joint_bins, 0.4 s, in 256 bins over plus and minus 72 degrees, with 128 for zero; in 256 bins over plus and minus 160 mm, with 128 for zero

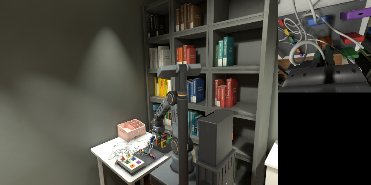R joints 22 4 131 2 43 -24, 370 -121 127, 6 0 -100, 1 -100 0, 10. Torso joints 400. Base. Camera -495 832 762, 74 -65 -18, -67 -74 -6

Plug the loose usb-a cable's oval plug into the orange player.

128 130 129 128 126 128 2 128 128 128 128
